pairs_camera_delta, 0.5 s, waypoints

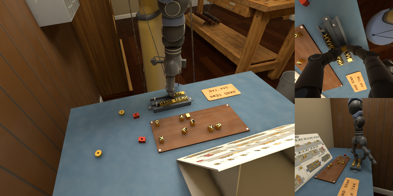R 111 -36 706, 9 73 68, 25 -68 69, 64, tips 0 -17 177, 15 15 178, -15 125 156. Base. Camera 528, -10 -73 -68

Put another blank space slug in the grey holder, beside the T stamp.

position x=+2 y=+11 z=+11 rotation rx=+0.0 ry=-0.2 rz=-0.2 grip=-15 thumb thumb_x=+0 thumb_y=+7 thumb_z=-3 index index_x=+0 index_y=-13 index_z=-5 middle middle_x=+0 middle_y=+1 middle_z=-1 | base forward=+0 left=+0 turn_left=+0.0
